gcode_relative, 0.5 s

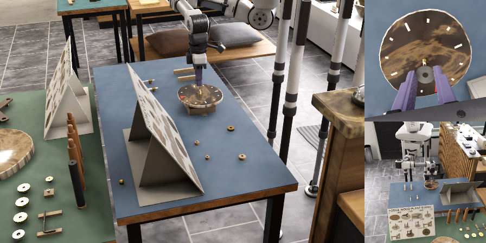R 505 285 121, 0 0 -100, -11 99 0, 27. Base. Camera 501 1720 834, 4 -85 -53, -100 -3 -3

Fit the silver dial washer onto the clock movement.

G91 G1 X-3.4 Y-0.1 Z-23.9 A0.0 B0.0 C0.0 S15.6
